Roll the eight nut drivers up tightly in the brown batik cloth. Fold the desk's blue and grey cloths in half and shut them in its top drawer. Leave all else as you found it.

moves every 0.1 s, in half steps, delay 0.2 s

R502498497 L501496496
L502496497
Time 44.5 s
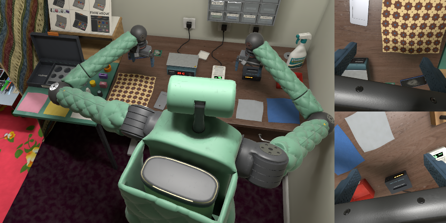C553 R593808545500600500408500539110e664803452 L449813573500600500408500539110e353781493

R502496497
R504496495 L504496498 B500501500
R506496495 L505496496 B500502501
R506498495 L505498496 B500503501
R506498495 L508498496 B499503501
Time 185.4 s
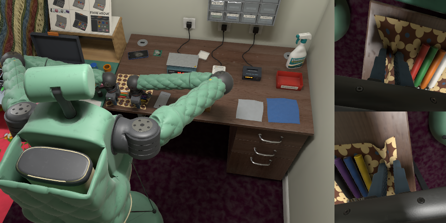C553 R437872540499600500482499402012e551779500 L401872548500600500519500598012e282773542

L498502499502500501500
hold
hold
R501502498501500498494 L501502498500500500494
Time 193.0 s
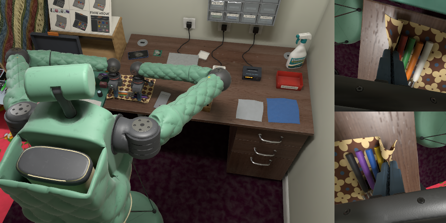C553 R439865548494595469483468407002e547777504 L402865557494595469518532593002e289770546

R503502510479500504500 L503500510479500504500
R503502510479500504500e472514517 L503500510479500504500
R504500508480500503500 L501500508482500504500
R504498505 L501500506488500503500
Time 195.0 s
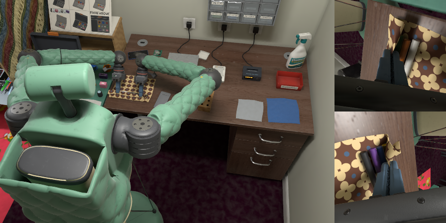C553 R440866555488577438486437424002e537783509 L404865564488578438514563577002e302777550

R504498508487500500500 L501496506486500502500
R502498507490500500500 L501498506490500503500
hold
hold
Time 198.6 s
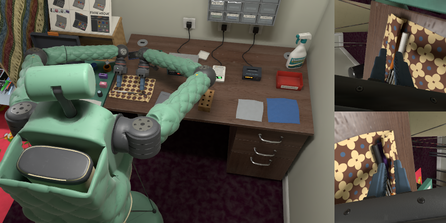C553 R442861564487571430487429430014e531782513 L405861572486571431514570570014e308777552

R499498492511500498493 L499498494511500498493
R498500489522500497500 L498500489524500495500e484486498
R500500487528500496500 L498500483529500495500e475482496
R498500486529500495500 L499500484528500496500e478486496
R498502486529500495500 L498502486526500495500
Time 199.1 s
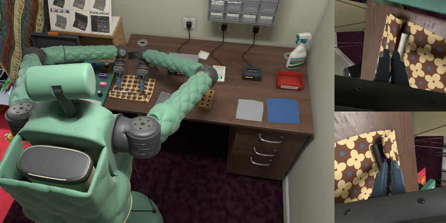C553 R442861563489578438486437423004e536779511 L405861571488579439515562577005e303773551

R498502489526502495500 L498500489526500495500
R498502489526502495500e516486492 L498502489526498495500
R500500487528500496500 L500500487528500493500
R497500488528500496500 L496500485528500493500
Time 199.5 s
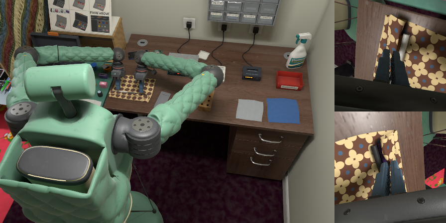C553 R441863560492591459483459411004e542775508 L404862567492591460517541590005e296770549

R496502485528500496500 L498502483526500495500
R498500489526500495500 L498502486528500496500
R500502490526500495500 L498504489526500495500
R499504492521500496500 L499504492521500496500e494498498
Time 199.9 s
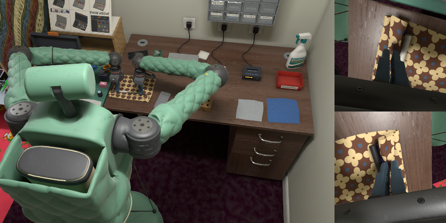C553 R441863557495597477482476404004e546773506 L404863565495597477518524595005e290768547

R499506492515500496500 L500506493515500496500
R499506494512500497500 L501506496511500498500
R501508496511500498500e496502502 L499508494511500498500
R501508496511500498500 L499506494512500497500
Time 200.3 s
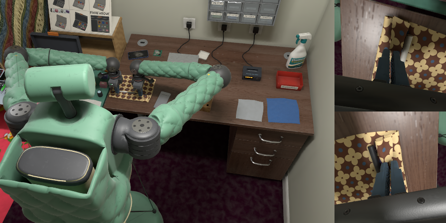C553 R440865556498600491482491402004e548773504 L403865564498600491518509598005e287767546

R501506496511500498500 L501506496511500498500
R498506496508500499500 L501506496507500500500
R500504497 L500504497503500500500
R501504498 L500504497
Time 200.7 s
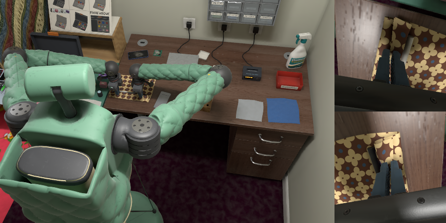C553 R440867556500600499482499402004e549773504 L403867563500600500518500598005e286768545

R501502498 L501502498
R501500498 L501500498
hold
hold
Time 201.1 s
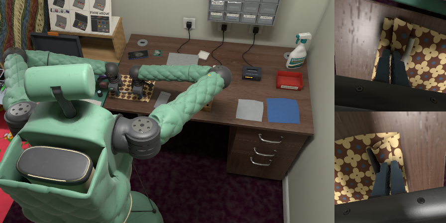C553 R440868556500600500482500402004e549773504 L403868563500600500518500598005e286769545

R500498497
hold
hold
hold
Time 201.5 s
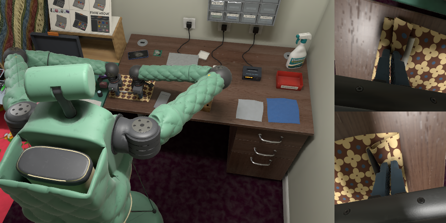C553 R440868556500600500482500402004e549773504 L403868563500600500518500598005e286769545

hold
L500498497
R501500498 L500500497
hold
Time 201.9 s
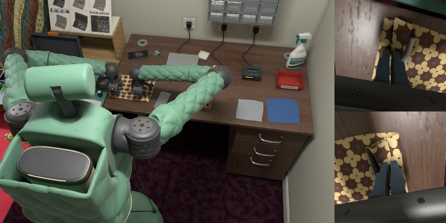C553 R440868556500600500482500402004e549773504 L403868563500600500518500598005e286769545

L501498498
R500498497 L501498498
hold
R500500497
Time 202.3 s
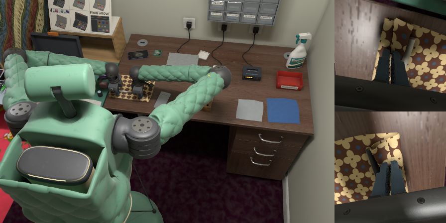C553 R440868556500600500482500402004e548773504 L403868563500600500518500598005e286769545

L501498498
R501498498
hold
L500498497
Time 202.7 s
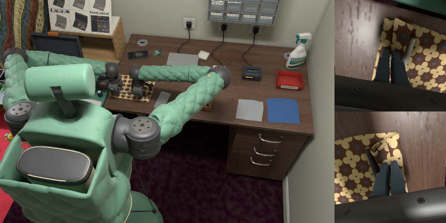C553 R440869556500600500482500402004e548774504 L403869563500600500518500598005e286769545

hold
hold
L501498498
R502498501 L502498501
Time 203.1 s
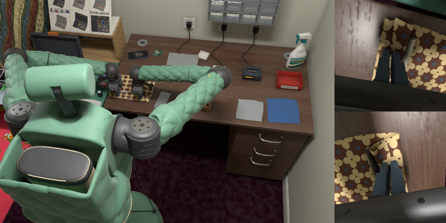C553 R440869556500600500482500402004e548774504 L403869563500600500518500598005e286769545

R502498504 L502498504
R501498506 L501498506
R501498506 L502498504
R502498507 L502498504
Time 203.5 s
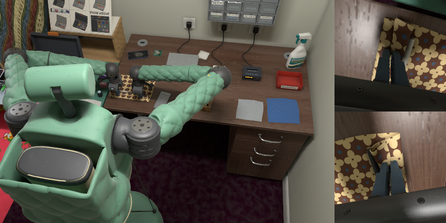C553 R440869556500600500482500402004e548774504 L403869564500600500518500598005e287769545

R502498507 L502498507
R504498505 L502498507
R504498505 L502498504
R502498507 L502498504
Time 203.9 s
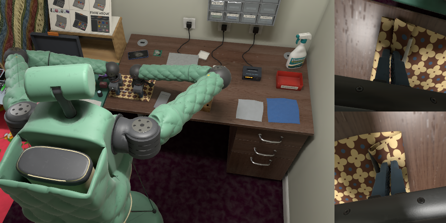C553 R441869558500600500482500402004e548774504 L404869566500600500518500598005e287769546

R501498506 L501498506
R501498506 L502498507
R501498506 L502498507
hold
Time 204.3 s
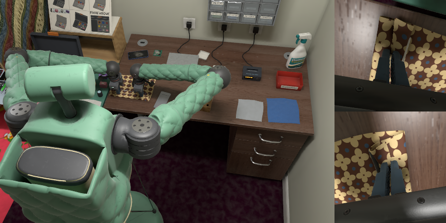C553 R441869560500600500482500402004e547774505 L404869567500600500518500598005e288769546

hold
R501498498
hold
hold
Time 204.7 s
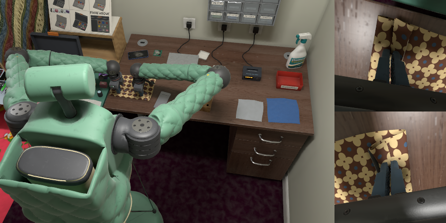C553 R441869561500600500482500402004e547774505 L404869568500600500518500598005e288769546

hold
hold
hold
hold
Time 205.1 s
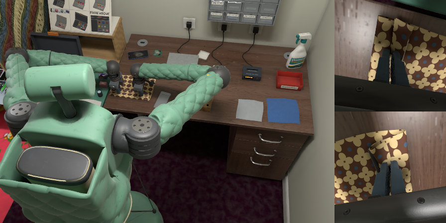C553 R441869561500600500482500402004e547774505 L404869568500600500518500598005e288769546

hold
R502498501 L502498501
R504498505 L502498504
R502498507 L501498506
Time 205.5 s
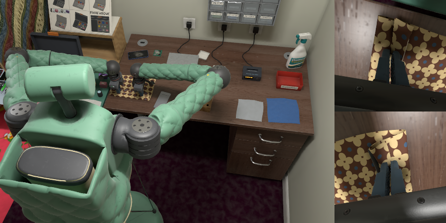C553 R441869561500600500482500402004e547774505 L404869568500600500518500598005e288769546

R502498507 L502498507
R502498507 L502498507
R502498507 L501498506
R502498507 L502498504
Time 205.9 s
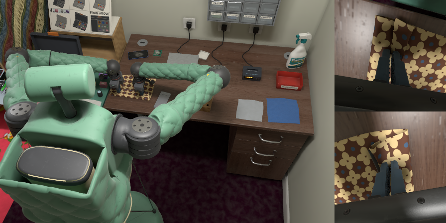C553 R442869563500600500482500402004e547774505 L405869570500600500518500598005e289769546

R502496507 L504498505
R502498507 L502498507
R502498507 L502498507
R502498507 L502498504
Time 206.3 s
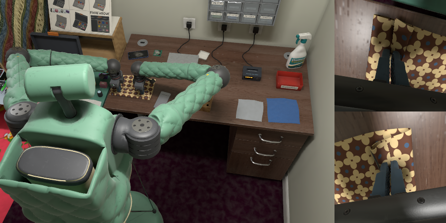C553 R442869565500600500482500402004e546774505 L405869571500600500518500598005e289769546

R502498507 L502498504
R501498506 L502498507
R501498506 L502498507
R502498507 L502498507
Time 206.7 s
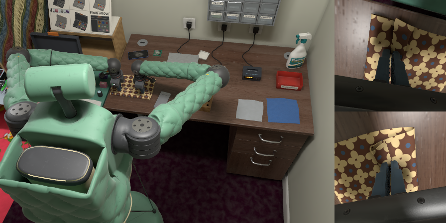C553 R442869567500600500482500402004e546774506 L405869573500600500518500598005e290769547

R502498507 L502498507
R502498507500502500500 L502498504
R502498507 L502498504
R502498507 L502498504
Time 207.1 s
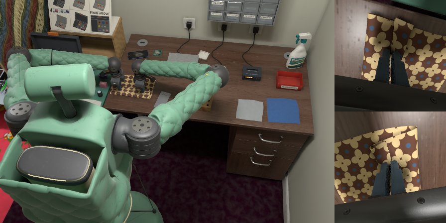C553 R443869568500600500482500402004e545774506 L406869575500600500518500598005e290769547

R501498506 L502498504
hold
R501498498 L500498500
hold
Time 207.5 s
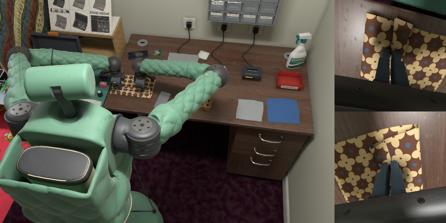C553 R443869570500600500481500402004e545774507 L406869576500600500518500598005e291769547

L501498498
hold
hold
hold
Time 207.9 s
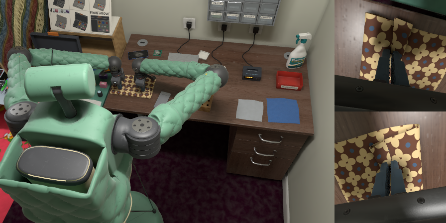C553 R443869570500600500481500402004e545774507 L406869576500600500518500598005e291769547

hold
hold
R501492498 L501494498
R500488497e491494508 L501490498
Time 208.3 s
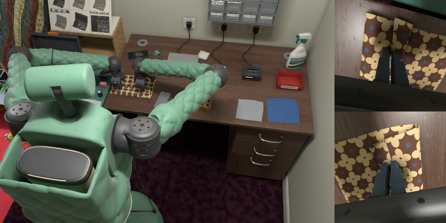C553 R443869570500600500481500402004e545774507 L406869576500600500518500598005e291769547

R500488497501498498500 L501488498
R500488497 L501488496498502499500
hold
L501494498500500500500
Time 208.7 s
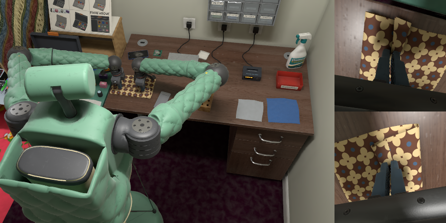C553 R443867570500600500482500402004e545771507 L406867576500600500519500598005e290769547

hold
hold
hold
R499496492500500500540 L499496492500500500540e509500504
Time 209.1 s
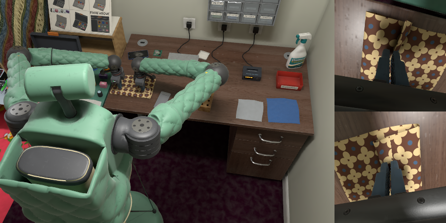C553 R443867570501600500482500402004e545771507 L406867576500600499519500598005e290768547

R498494483499500502540 L498496486500500500540
R497494480499500502540 L496494485502500501540
R498494483500500500540 L498494486502498501530
R498496483500500500521 L498496486
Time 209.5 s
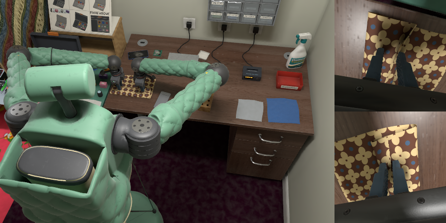C553 R443866568500600500482500402032e546772506 L406867575500600499519501598044e290767547

R498496483 L498496486
R498500489 L499500492
R501506496 L501506496
R501510498 L500510497
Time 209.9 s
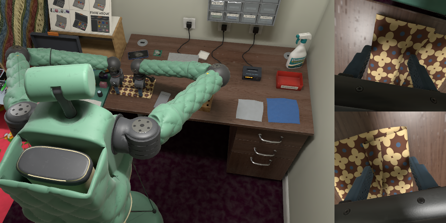C553 R442866565500600500482500402063e547772506 L405866572500600500518500598064e289768547

R501508498 L500508497
R500506497 L501506498
R500504497 L501504498
R500502500 L500502497
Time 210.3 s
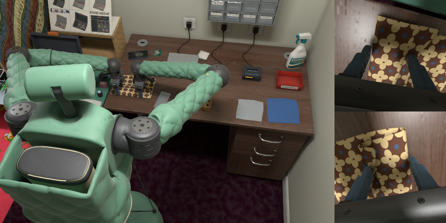C553 R442868565500600500482500402063e546773506 L405869572500600500518500598064e289769547

R500502500 L500502497
R501502498 L501502498
R501502498 L501504498
R500502497
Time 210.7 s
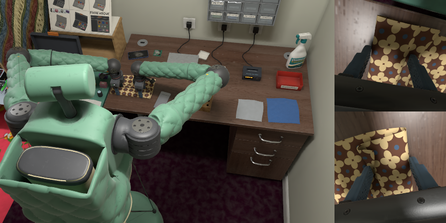C553 R442870565500600500482500402063e546774506 L405870572500600500518500598064e290770547

R500504497 L500502497
R500504497 L501502498
R500502497 L501504498
hold
